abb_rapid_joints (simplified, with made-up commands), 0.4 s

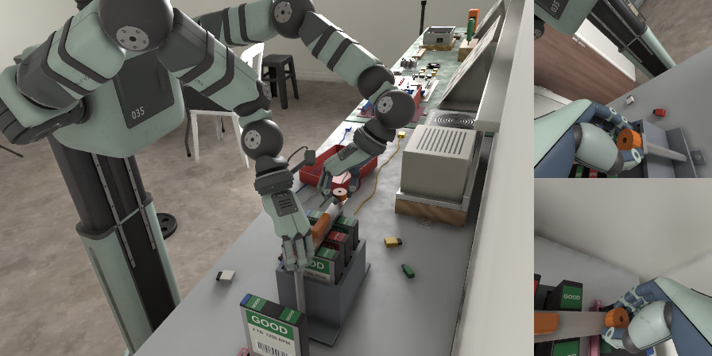R joints 122 -5 41 102 64 1 50, 510 -111 187, -1 0 -100, 74 -67 0, 24, tips 13 21 105, 18 58 106, 3 59 105, -10 56 103. L joints 107 3 18 58 -25 -79 -118, 509 90 186, -1 -1 -100, 85 52 -1, 22, tips 13 -23 104, 18 -56 105, 3 -57 105, -11 -53 102. Torso joints 817. Base. Camera 758 -570 650, -46 73 -51, 87 48 -11
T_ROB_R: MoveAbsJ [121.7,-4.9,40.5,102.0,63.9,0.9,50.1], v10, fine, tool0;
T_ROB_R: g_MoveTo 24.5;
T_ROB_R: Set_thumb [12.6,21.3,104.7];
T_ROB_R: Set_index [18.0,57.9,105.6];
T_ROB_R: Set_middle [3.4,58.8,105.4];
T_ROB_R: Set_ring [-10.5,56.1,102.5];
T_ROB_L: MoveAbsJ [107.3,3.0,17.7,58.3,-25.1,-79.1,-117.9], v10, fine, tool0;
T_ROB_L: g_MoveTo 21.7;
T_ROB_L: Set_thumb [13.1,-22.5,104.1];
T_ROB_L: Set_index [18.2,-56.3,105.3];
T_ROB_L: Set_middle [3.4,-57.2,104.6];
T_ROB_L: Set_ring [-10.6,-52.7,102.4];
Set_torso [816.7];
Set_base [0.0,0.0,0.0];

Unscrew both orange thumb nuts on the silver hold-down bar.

T_ROB_R: MoveAbsJ [121.8,-4.7,40.6,102.3,63.8,0.9,50.0], v10, fine, tool0;
T_ROB_R: g_MoveTo 5.5;
T_ROB_R: Set_thumb [14.1,42.5,97.1];
T_ROB_R: Set_index [17.1,41.1,100.4];
T_ROB_R: Set_middle [3.8,48.8,102.0];
T_ROB_R: Set_ring [-10.5,51.6,102.5];
T_ROB_L: MoveAbsJ [107.7,3.1,17.7,59.0,-25.1,-78.7,-117.6], v10, fine, tool0;
T_ROB_L: g_MoveTo 7.2;
T_ROB_L: Set_thumb [14.0,-35.8,100.7];
T_ROB_L: Set_index [17.5,-47.4,103.0];
T_ROB_L: Set_middle [3.0,-53.0,103.7];
T_ROB_L: Set_ring [-10.6,-52.2,102.4];
Set_base [-0.2,0.1,0.0];
